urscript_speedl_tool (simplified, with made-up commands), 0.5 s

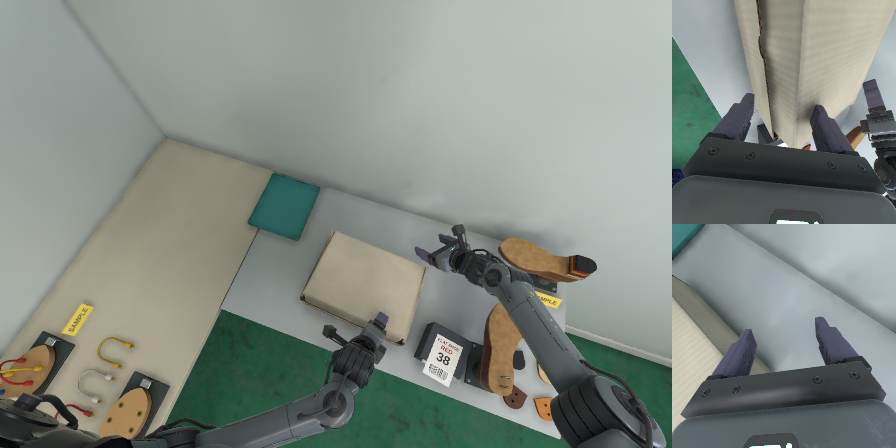R 294 874 319, -32 74 59, 88 0 47, 80. L 102 843 68, 32 86 41, 52 -52 68, 76. Base. Head 20 66. Camera 1791, 0 91 41, 100 0 0

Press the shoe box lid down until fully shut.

right: speedl(in_tool([0.000, 0.000, 0.000, 0.00, 0.00, 0.00]), a=5)
right: rq_move(38)
left: speedl(in_tool([-0.001, -0.014, 0.019, 0.00, 0.00, 0.00]), a=5)
left: rq_move(49)
set_base([0.000, 0.000, 0.000])
set_head([0.00, 0.00])
